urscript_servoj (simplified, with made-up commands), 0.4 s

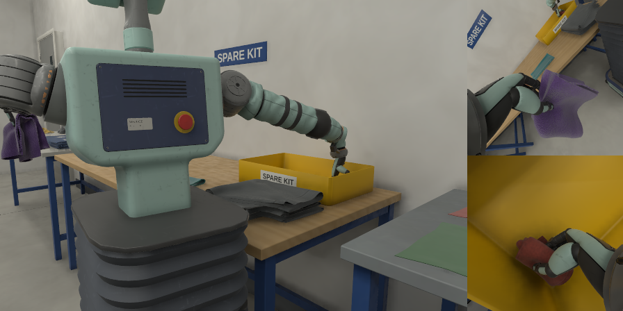R joints -19 69 28 48 92 -96 -33, 69 -791 31, -72 -18 -67, 67 3 -74, 14, tips 12 22 105, 18 49 105, 3 48 105. L joints 88 78 -70 90 153 -83 -30, 506 244 281, 0 0 -100, -14 99 0, 7, tips 11 -35 104, 19 -56 105, 2 -52 111. Torso joints 251. Base. Camera -745 250 349, 83 -53 -16, -54 -84 0
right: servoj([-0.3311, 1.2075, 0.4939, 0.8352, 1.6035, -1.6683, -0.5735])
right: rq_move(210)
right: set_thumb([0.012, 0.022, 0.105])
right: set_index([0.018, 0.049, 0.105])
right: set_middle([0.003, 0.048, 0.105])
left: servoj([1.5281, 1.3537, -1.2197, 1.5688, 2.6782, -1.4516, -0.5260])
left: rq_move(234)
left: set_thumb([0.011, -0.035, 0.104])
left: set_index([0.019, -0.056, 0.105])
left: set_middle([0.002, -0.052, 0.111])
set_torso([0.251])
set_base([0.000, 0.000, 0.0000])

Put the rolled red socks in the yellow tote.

right: servoj([-0.3313, 1.2076, 0.4951, 0.8283, 1.6026, -1.6652, -0.5811])
right: rq_move(254)
right: set_thumb([0.014, 0.036, 0.101])
right: set_index([0.017, 0.042, 0.103])
right: set_middle([0.004, 0.045, 0.103])
left: servoj([1.5281, 1.3545, -1.2196, 1.5701, 2.6769, -1.4490, -0.5242])
left: rq_move(255)
left: set_thumb([0.017, -0.068, 0.085])
left: set_index([0.017, -0.041, 0.099])
left: set_middle([0.005, -0.027, 0.097])
set_base([0.000, 0.000, 0.0003])
